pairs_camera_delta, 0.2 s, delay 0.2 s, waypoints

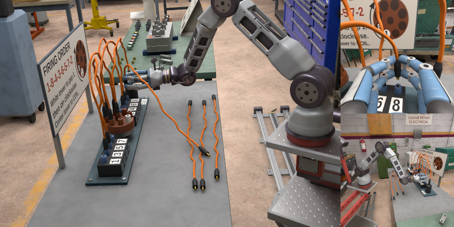R -181 -136 1757, -99 11 -3, -7 -43 90, 4, tips 18 -9 146, 18 10 146, -18 13 146, -18 -12 146. Base. Camera 773, -8 -90 -43

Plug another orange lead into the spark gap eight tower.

position x=-3 y=+21 z=+9 rotation rx=-0.4 ry=+0.7 rz=-0.4 grip=-4 thumb thumb_x=+0 thumb_y=+24 thumb_z=-15 index index_x=+0 index_y=-35 index_z=-23 middle middle_x=+0 middle_y=-35 middle_z=-22 ring ring_x=+0 ring_y=+35 ring_z=-22 | base forward=+0 left=+0 turn_left=+0.0
